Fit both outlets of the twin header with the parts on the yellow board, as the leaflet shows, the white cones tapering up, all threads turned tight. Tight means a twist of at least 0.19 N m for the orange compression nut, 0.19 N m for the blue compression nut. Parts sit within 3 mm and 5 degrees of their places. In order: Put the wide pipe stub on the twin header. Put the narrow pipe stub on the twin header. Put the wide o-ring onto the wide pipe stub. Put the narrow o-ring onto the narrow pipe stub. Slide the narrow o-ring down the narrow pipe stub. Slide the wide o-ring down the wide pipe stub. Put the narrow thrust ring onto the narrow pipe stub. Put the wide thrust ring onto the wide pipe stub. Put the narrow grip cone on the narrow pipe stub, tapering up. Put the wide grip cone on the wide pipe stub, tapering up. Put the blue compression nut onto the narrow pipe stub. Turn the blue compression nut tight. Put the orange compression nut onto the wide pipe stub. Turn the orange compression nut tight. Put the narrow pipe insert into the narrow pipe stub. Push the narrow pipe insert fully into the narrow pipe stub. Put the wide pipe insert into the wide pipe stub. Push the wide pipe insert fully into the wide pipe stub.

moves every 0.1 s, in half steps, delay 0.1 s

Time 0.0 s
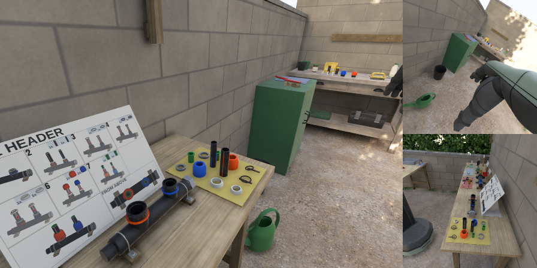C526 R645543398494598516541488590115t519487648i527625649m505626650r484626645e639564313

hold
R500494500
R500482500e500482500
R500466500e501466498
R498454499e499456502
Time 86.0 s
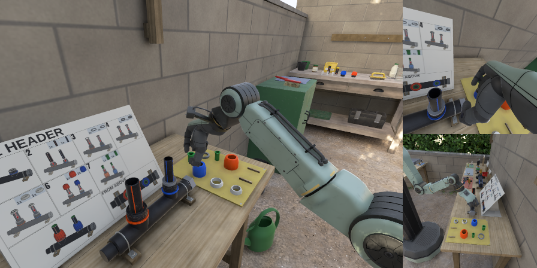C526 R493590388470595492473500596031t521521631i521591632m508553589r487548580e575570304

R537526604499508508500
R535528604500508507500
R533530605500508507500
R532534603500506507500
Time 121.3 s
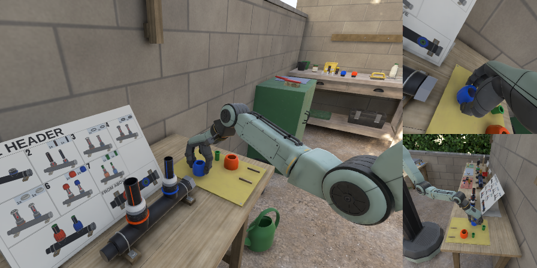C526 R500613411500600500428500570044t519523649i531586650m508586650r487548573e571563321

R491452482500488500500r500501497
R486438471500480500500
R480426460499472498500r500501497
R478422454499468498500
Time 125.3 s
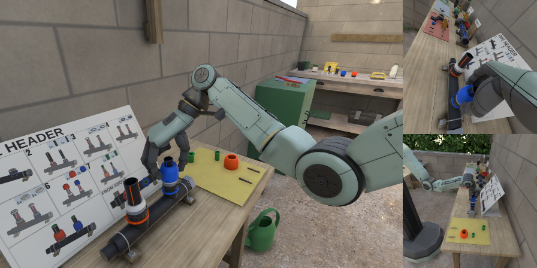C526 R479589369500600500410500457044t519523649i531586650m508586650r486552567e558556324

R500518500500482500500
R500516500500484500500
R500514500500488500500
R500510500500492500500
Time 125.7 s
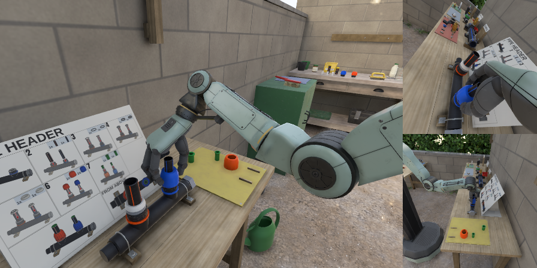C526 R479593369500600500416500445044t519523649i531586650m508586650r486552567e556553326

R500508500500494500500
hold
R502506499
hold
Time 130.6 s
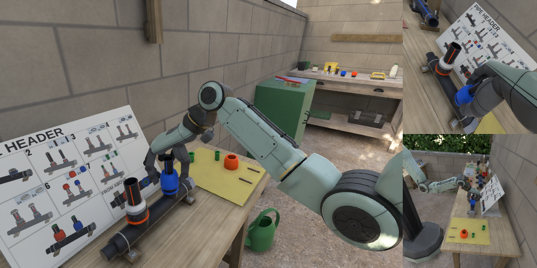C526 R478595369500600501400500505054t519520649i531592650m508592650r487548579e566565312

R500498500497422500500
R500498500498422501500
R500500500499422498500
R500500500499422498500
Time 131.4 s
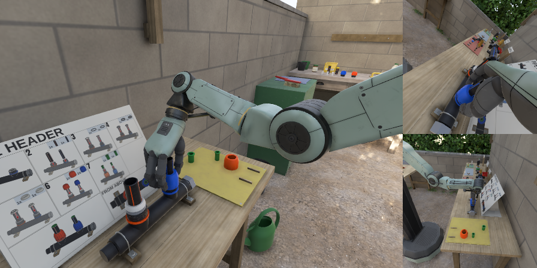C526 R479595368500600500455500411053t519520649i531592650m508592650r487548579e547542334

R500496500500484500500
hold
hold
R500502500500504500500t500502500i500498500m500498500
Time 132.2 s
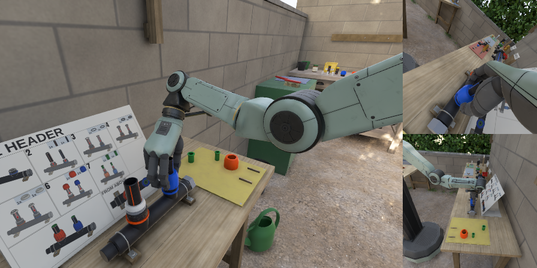C526 R478595369500600500458500409047t519522649i531588650m508588650r487548579e545538336

R500500500500558500500t501507499i499497499m500498499r500500499
R501500502500570500500t502513498i499496499m500496498r500500497
R501500502500574500500t502515498i499494499m500494498r500500496
R500500500500576500500t502513498i499493499
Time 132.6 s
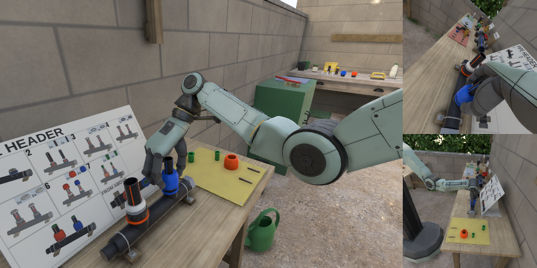C526 R479595369501600500422501437045t519523649i531587650m508588650r487548578e553549329

R500500500500578500500t502513498i499492499m499493499r500500497
R500500500501578502500r500500497
R500500500501578502500r500500497
R500500500500576500500m500494498r500501497
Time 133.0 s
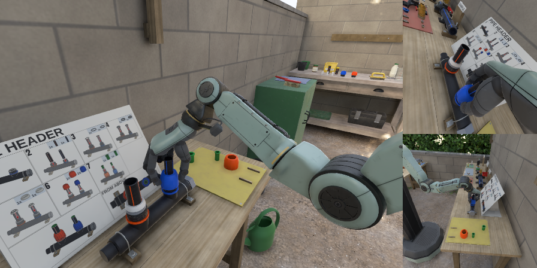C526 R479595369500600500400500491044t520524649i531587650m508587650r487548574e563561318

R500500500500574500500t501514497r500501497
R500500500502574499500
R500500500502572499500r500501497
R500500500500570500500
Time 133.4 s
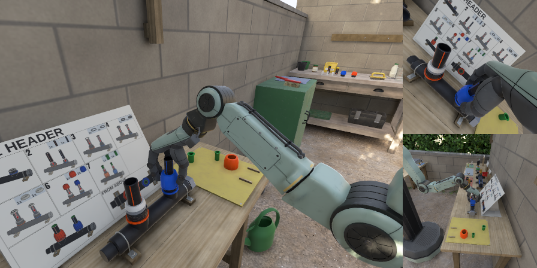C526 R479595369500600499411501546044t519523649i531587650m508587650r487549570e567567307

R500500500500570500500
R500500500502570499500t501514498r500502499
R500500500502570499500
R500500500500572500500
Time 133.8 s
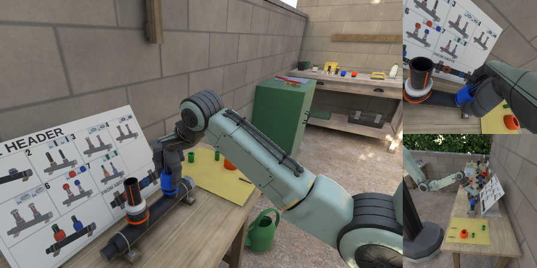C526 R479595369500600500447500585044t519524649i531587650m508587650r486551568e566569301

R501500502500576500500
R501500502500578497500
R500500500500578497500
R500498500500566500500
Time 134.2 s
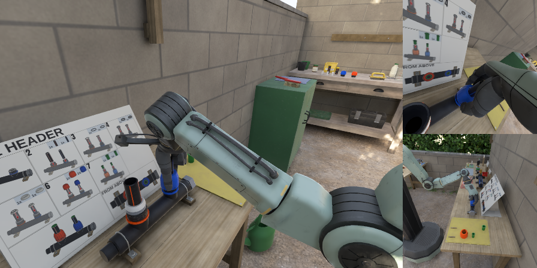C526 R479595369500600500502500600044t519523649i531586650m508586650r486552568e557565300

R501498502500536500500
hold
hold
R501498502499494498500t502512498i499494499m500495499
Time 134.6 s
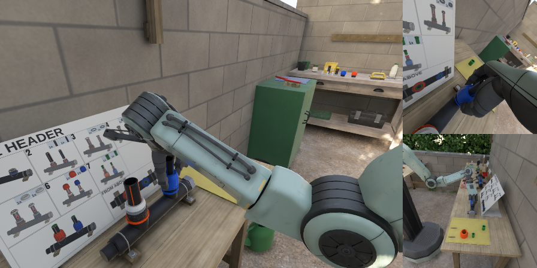C526 R479595369499600500526500597044t519523649i531586650m508586650r486552568e550561301

R501498502499490498500t500505499i500498499m500498499
R501498502500484500500t499500500i500501500m500501500
R500500500500474500500t499500500
R500500500500456500500t499500500i500501500m500502500
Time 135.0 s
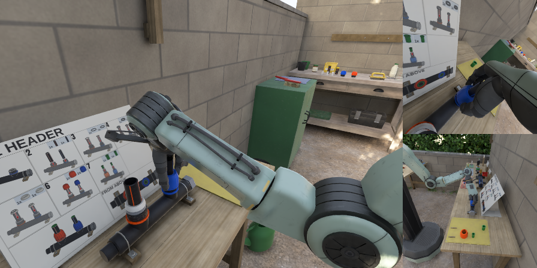C526 R479595369500600500516500599047t519521649i531587650m508587650r486552568e551562301

R500500500500442500500t499500500i500501500
R503500500500434500500t499498500i500503500m500503500
R502500499498428501500t499497500i500504500m500504500
R500500500500426503500
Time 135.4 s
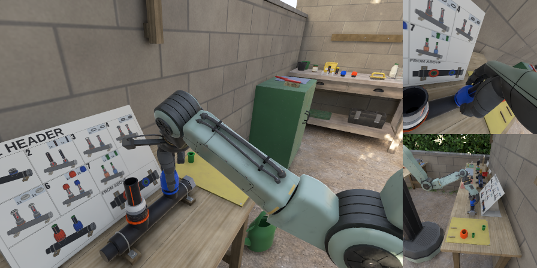C526 R479595369501600500472500596051t518520649i531589650m508590650r486552568e559566300

R500502500500428503500t500499500i500503500r500499503
R500502500498428501500t501501500i500501500r500499506
R500500500498428501500t501502500r500499506
R500500500498430501500r500499507
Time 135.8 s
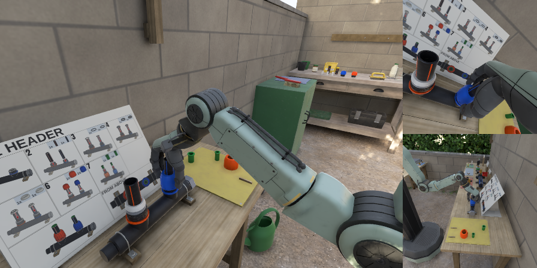C526 R479595369501600500426501567055t519518649i531592650m508592650r487551572e567568302

R498500501498430501500r500499505
R498500501498428501500r500498505
R500500500498426501500
R500500500498426501500
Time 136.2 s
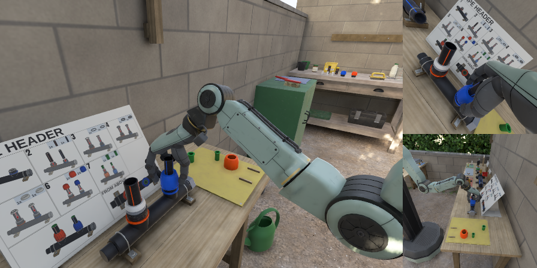C526 R479595369501600500402501519054t519520649i531592650m508592650r487549579e567566309

R500500500498424501500
R500500497498422501500
R500498500499422498500
R500498500499422498500
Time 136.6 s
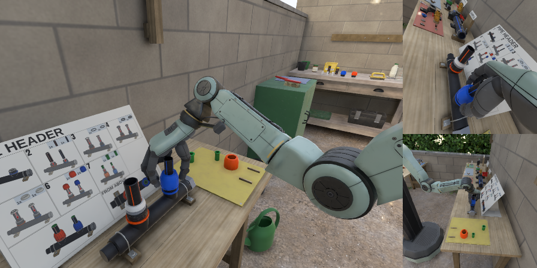C526 R479595369500600501408500462054t519520649i531592650m508592650r487548579e561559321

R499498498497422500500
R500500497497424500500
R502498499500428500500
R500498500500436500500
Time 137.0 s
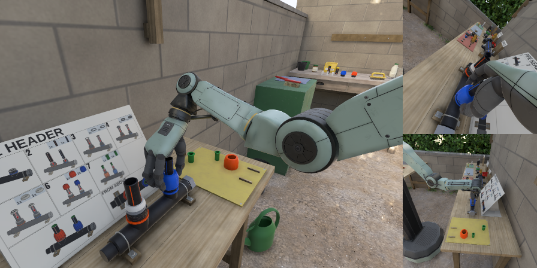C526 R479595368500600500445500417054t519520649i531592650m508592650r487548579e550545332

R500498500500458500500
hold
hold
hold
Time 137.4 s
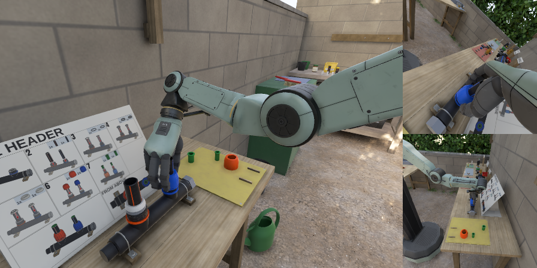C526 R479595369500600500467500406054t519520649i531592650m508592650r487548579e543535337

R500500500500504500500t500503500i500497500m500497500
R499500498500508500500t500506500i500494500m500495500
R500500500500516500500
R500500500500528500500t501500500i500494500m500495500
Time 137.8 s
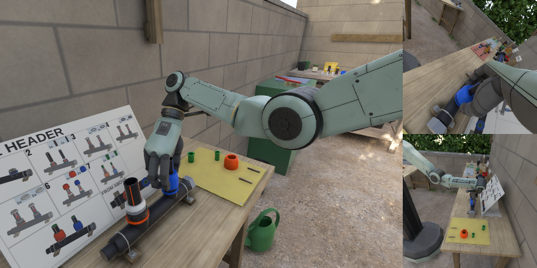C526 R479595368500600500463500407048t519522649i531589650m508589650r487548579e544536336

R500500500500544500500t501502500i500498500m500499500
R500500500500558500500t502507499i499497499m500498499r500500499
R501502502500568500500t501513498i499496499m500497499r500500496
R500502500500574500500t501515497i499494498m500495498
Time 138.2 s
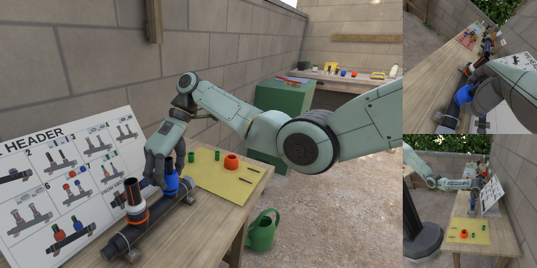C526 R479595369500600500432500427046t519523649i531587650m508588650r487548579e551546332

R500500500500578500500i499493499r500500496
R500500500500578500500i499492499m500493499r500500497
R500500500501578502500r500500497
R500500500501578502500r500501497
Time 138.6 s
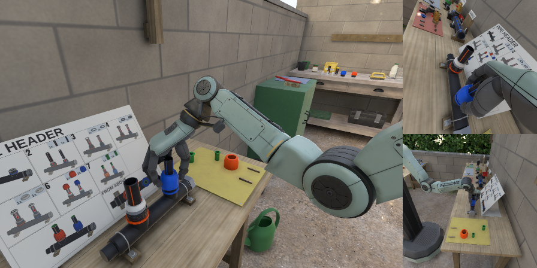C526 R479595369501600499403500477044t519524649i531587650m508587650r487548574e561559321

R500500500500576500500r500501497
R500500500500574500500
R500500500502572499500t502514498m500494498r500501497
R500500500502572499500
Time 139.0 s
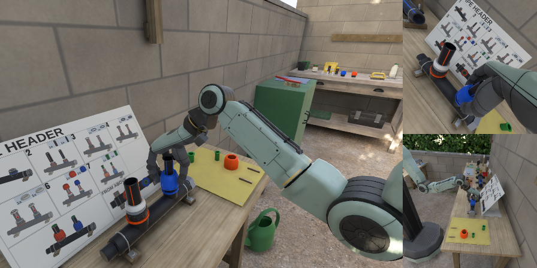C526 R479595369500600499406500534044t519524649i531587650m508587650r487549571e567566309

R500500500500572500500
R500500500500570500500r500501498
R501500502502570499500
R501500502500570497500
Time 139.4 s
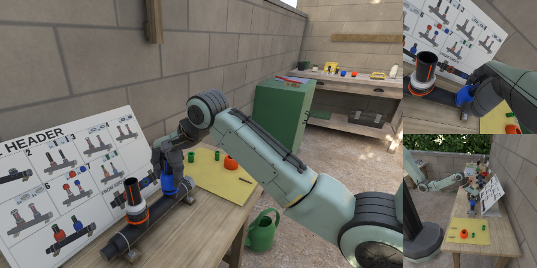C526 R479595369499600500437500577044t519523649i531586650m508587650r487551568e567569302

R500500500499572498500
R500500500500576500500
R501500502502576499500
R500500500500578497500
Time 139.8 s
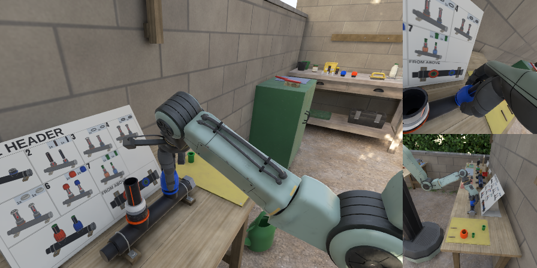C526 R479595369499600500488500599044t519523649i531586650m508586650r487551567e560566300

R500500500499566498500
R501498502500536500500
R501498502
hold
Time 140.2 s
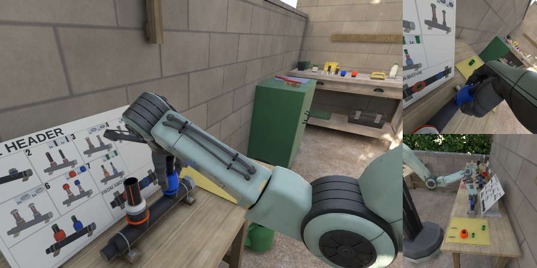C526 R479595369499600500526500597044t519523649i531586650m508586650r487551567e550561301

hold
R501500502500496500500t500509499i499496499m500497499
R501500502500490500500t500502500i500499500m500499500
R501498502500482500500t500499500i500501500m500501500
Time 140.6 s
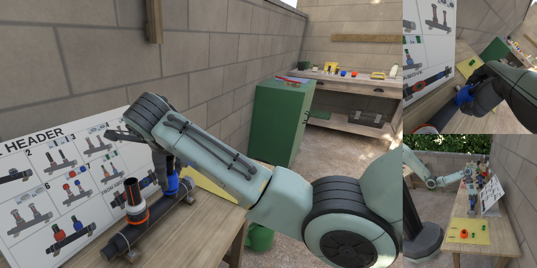C526 R479595369499600500523500597045t519523649i531586650m508586650r487551567e550561301

R500500500500474500500
R500500500500458500500t499500500i500501500m500502500
R500500500500442500500t499500500i500502500
R500500500500432500500t499497500i500504500m500505500
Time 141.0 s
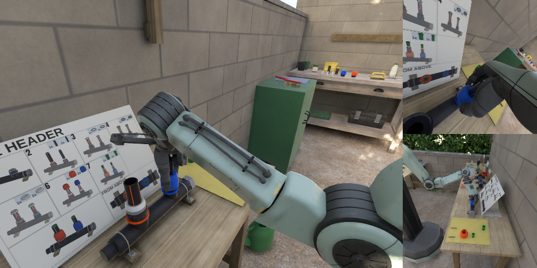C526 R479595369500600500498500600049t520520649i531588650m508588650r487551567e555564300

R502500499500428500500t500497500i500504500m500504500
R500500500498426501500t500498500i500504500r500499502
R500500500498428501500t500501500i500502500r500498506
R500500500500428503500r500499507
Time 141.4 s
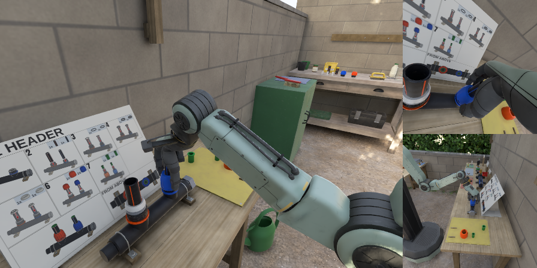C526 R479595369501600500446501584055t519518649i531592650m508592650r487550568e564568300

R500500500500430503500r500499507
R500500500498430501500i499500500r500499506
R500500500500428500500r500499505
R498500501498428501500
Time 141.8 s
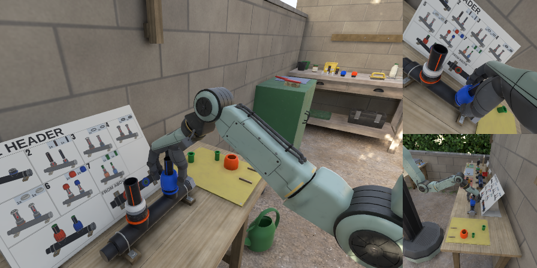C526 R479595369501600500411501545054t519519649i531593650m508592650r487548577e568568305

R500500500498428501500i500499500r500500502
R500500500498426501500
R500500500497424500500
R500498500497422500500
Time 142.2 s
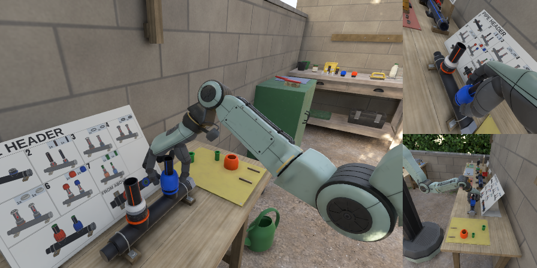C526 R479595369500600501400500490054t519519649i531592650m508592650r487548580e565564314

R500498500500422500500
R499500498500422500500
R500500500499422498500
R500498500499424498500
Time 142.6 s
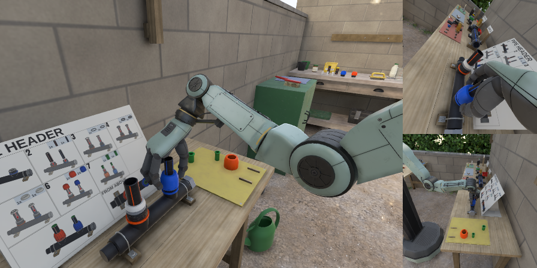C526 R479595369500600501423501436054t519519649i531592650m508592650r487548580e556553326

R499498498497428500500
R499498498499436498500
R502498499500458500500
R502498499500484500500
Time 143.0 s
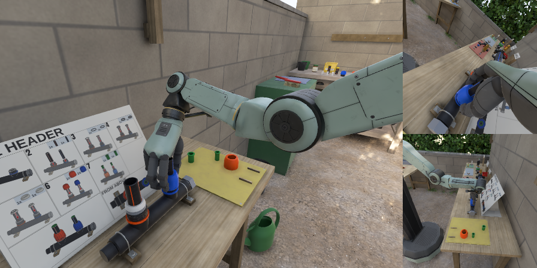C526 R478595368500600500464500407054t519519649i531592650m508592650r487548580e544537336

hold
hold
R500500500500504500500t500502500i500498500m500499500
R498500501500510500500t500505500i500495500m500495500
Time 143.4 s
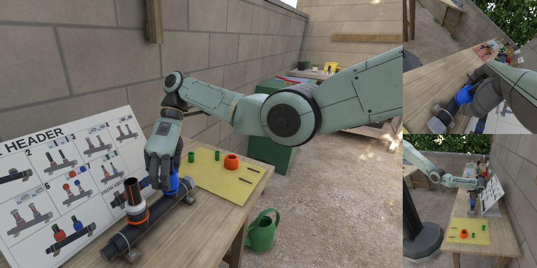C526 R479595368500600500467500406054t519519649i531592650m508592650r487548580e543535337

R500500500500518500500t500506500i500494500
R500500500500526500500t500501500i500494500m500495500
R500500500500542500500i500499499m500499500
R500500500500558500500t502507499i500497499m500498499r500500499
